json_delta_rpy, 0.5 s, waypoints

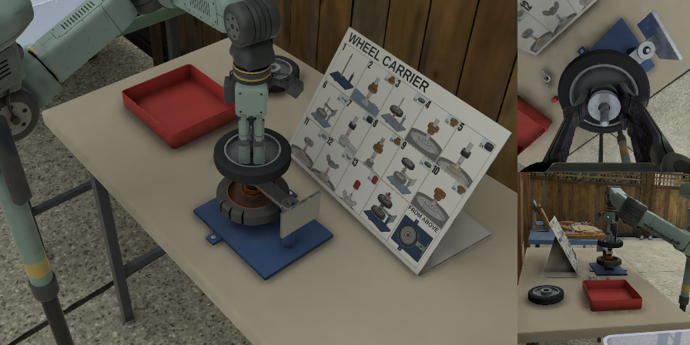R 390 -453 183, 0 0 -100, -89 -46 0, 42. Base. Camera -391 -926 915, 65 38 -66, 51 -86 0

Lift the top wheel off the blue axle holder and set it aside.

{"arm": {"position": {"x": 8.8, "y": 6.8, "z": 106.5}, "rotation": {"roll": 0.0, "pitch": 0.0, "yaw": -0.1}, "grip": 0.27}, "base": {"forward": -0.1, "left": 0.1, "turn_left": 0.0}}
